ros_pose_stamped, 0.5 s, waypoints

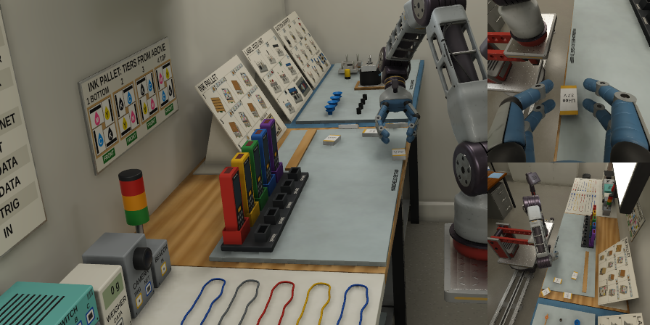R 544 -347 873, -7 71 -70, 100 10 0, 45, tips 18 -31 146, 18 30 146, -18 31 147, -18 -31 147. Base. Camera 407 1586 1506, 28 -90 -33, -96 -26 -11
pose: {position: {x: 0.5441, y: -0.3472, z: 0.8734}, orientation: {x: -0.619, y: -0.684, z: -0.261, w: 0.286}}
gripper: {position: 0.0450}
thumb: {thumb_x: 0.0182, thumb_y: -0.0306, thumb_z: 0.1465}
index: {index_x: 0.0184, index_y: 0.0304, index_z: 0.1465}
middle: {middle_x: -0.0184, middle_y: 0.0306, middle_z: 0.1467}
ring: {ring_x: -0.0184, ring_y: -0.0308, ring_z: 0.1467}
base: {forward: 0.0000, left: 0.0000, turn_left: 0.000}

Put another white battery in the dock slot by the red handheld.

pose: {position: {x: 0.5431, y: -0.3424, z: 0.8383}, orientation: {x: -0.618, y: -0.686, z: -0.258, w: 0.285}}
gripper: {position: 0.0453}
thumb: {thumb_x: 0.0182, thumb_y: -0.0308, thumb_z: 0.1465}
index: {index_x: 0.0184, index_y: 0.0308, index_z: 0.1465}
middle: {middle_x: -0.0184, middle_y: 0.0304, middle_z: 0.1463}
ring: {ring_x: -0.0184, ring_y: -0.0314, ring_z: 0.1471}
